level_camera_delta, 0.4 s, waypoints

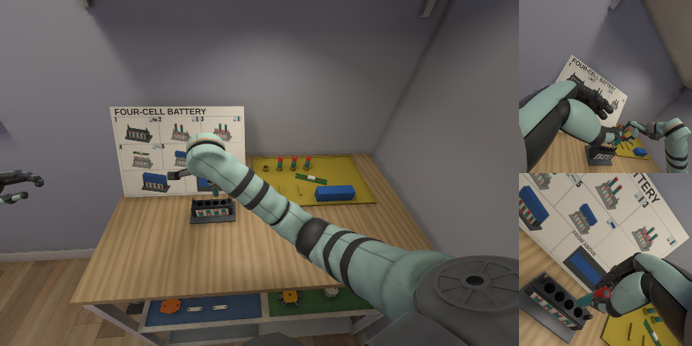R -117 458 432, 0 100 0, -9 0 100, 11, tips 12 27 104, 17 50 106, 3 51 105. L -422 317 274, 99 0 10, 10 0 -99, 23, tips 13 -22 105, 18 -57 105, 4 -57 105. Base. Head -26 40. Camera 609, 2 69 72, 100 -3 0

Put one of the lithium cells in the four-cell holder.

R495528500502500501489t501509497i500493498m500497499 L500500500500500500499t500500500i500500500m500500500 B500500500 E501500
